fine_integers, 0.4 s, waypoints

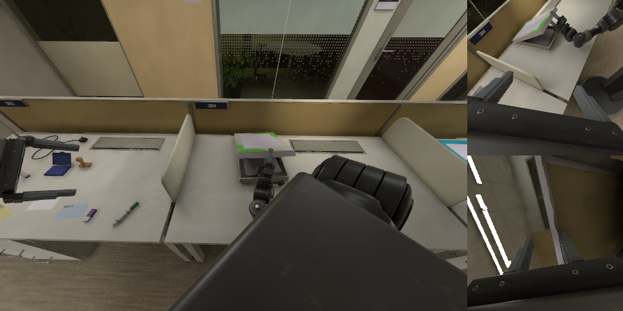R 375 -553 210, 49 -75 44, 35 -29 -89, 46. L 554 69 460, -12 -78 -62, -86 40 -33, 110. Camera 108 -55 760, 50 -47 -73, -69 -72 0
37451,-55335,20961,-3111,13750,-21184,4608,55393,6863,46037,11499,-21468,9428,11000

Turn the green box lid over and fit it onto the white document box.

36174,-53999,16787,-5677,15915,-19287,5611,55407,6887,46035,11502,-21471,9431,11000
